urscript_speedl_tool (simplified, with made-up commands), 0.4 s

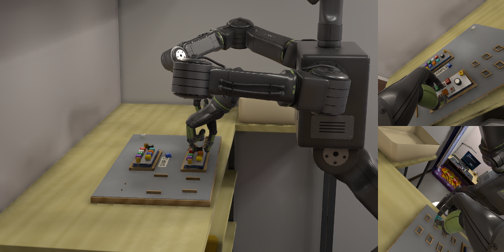R 55 490 1949, -1 100 3, 100 1 7, 2, tips 15 35 124, 16 59 126, 7 45 65, -10 42 58, -22 41 52. L 32 516 1707, 0 100 5, 99 0 -11, 9, tips 15 -30 125, 15 -64 126, 6 -43 71, -10 -39 64, -22 -39 58. Base. Camera 581, 0 26 97, 100 0 0

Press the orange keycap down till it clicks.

right: speedl(in_tool([-0.001, 0.000, 0.000, 0.00, 0.00, 0.00]), a=5)
right: rq_move(254)
right: set_thumb([0.000, 0.000, 0.000])
right: set_index([0.000, 0.000, 0.000])
right: set_middle([0.000, 0.000, 0.000])
right: set_ring([0.000, 0.000, 0.000])
right: set_little([0.000, 0.000, 0.000])
left: speedl(in_tool([-0.005, 0.038, 0.002, -0.01, 0.21, 0.00]), a=5)
left: rq_move(233)
left: set_thumb([0.000, 0.000, 0.000])
left: set_index([0.000, 0.000, 0.000])
left: set_middle([0.000, 0.000, 0.006])
left: set_ring([0.000, -0.002, 0.006])
left: set_little([0.002, 0.000, 0.006])
set_base([0.000, 0.000, 0.000])
